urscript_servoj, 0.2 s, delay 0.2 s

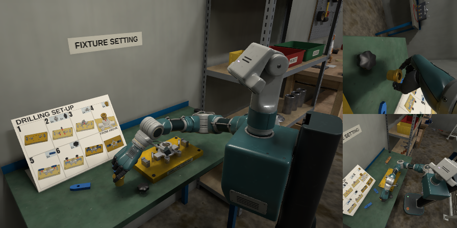R joints 68 26 -69 110 64 -59 -34, 511 120 70, 53 12 -84, -21 98 1, 24, tips 16 21 124, 15 76 125, 6 44 64, -10 41 57, -21 41 52. Torso joints 619. Base. Camera -58 656 678, 48 -77 -42, -85 -53 0
servoj([1.1855, 0.4611, -1.2079, 1.9159, 1.1243, -1.0218, -0.5960])
rq_move(191)
set_thumb([0.016, 0.021, 0.124])
set_index([0.015, 0.076, 0.125])
set_middle([0.006, 0.044, 0.064])
set_ring([-0.010, 0.041, 0.057])
set_little([-0.021, 0.041, 0.052])
set_torso([0.619])
set_base([0.000, 0.000, 0.0000])

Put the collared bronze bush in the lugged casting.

servoj([1.2529, 0.5813, -1.1458, 2.0043, 1.2642, -1.0686, -0.6179])
rq_move(231)
set_thumb([0.016, 0.039, 0.120])
set_index([0.017, 0.060, 0.123])
set_middle([0.006, 0.045, 0.063])
set_ring([-0.010, 0.042, 0.056])
set_little([-0.021, 0.042, 0.051])
